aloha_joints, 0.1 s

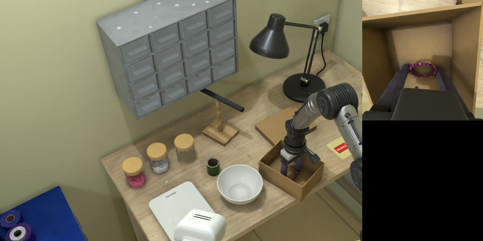R joints 10 30 26 96 1 26 -16, 424 -73 779, 4 0 -100, 8 -100 0, 53. Camera -313 610 2067, 65 -28 -71, -49 -86 -12
[0.177, 0.515, 0.458, 1.680, 0.025, 0.453, -0.275, 0.66]

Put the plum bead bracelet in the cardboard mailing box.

[0.177, 0.515, 0.458, 1.681, 0.026, 0.452, -0.276, 0.63]
